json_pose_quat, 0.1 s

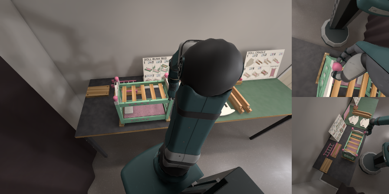R 379 -238 339, 43 -42 -80, -57 56 -60, 27, tips 15 26 124, 21 70 125, 4 66 126. Base. Camera 9 139 895, 57 -29 -77, -45 -89 0
{"arm": {"position": [0.379, -0.238, 0.339], "rotation": [0.122, -0.366, 0.875, -0.293], "gripper": 0.027, "thumb": [0.015, 0.026, 0.124], "index": [0.021, 0.070, 0.125], "middle": [0.004, 0.066, 0.126]}, "base": [0.000, 0.000, 0.000]}

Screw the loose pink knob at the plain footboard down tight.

{"arm": {"position": [0.380, -0.238, 0.338], "rotation": [0.108, -0.322, 0.892, -0.298], "gripper": 0.025, "thumb": [0.015, 0.029, 0.124], "index": [0.021, 0.068, 0.125], "middle": [0.004, 0.065, 0.125]}}
